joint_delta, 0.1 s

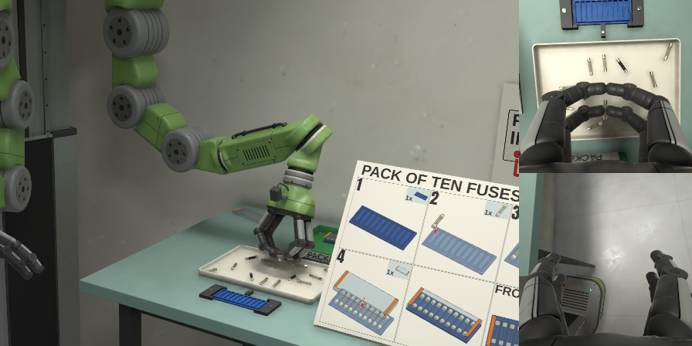R joints 58 -34 28 128 91 -141 96, 321 -319 57, 53 20 -82, 15 -98 -13, 126, tips 18 -74 147, 18 74 147, -18 74 147, -18 -74 147. L joints 8 0 51 59 78 -140 61, 539 163 35, 4 -37 -93, -99 -11 1, 0, tips 18 7 130, 18 -6 131, -18 -8 131, -18 9 131. Torso joints 658. Base. Camera 1387 -953 590, -61 75 -26, 77 64 4

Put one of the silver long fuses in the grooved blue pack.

R501500500500501500500500 L483489511507502510513500t500499499i500503498m500502499r500498499 B500500500
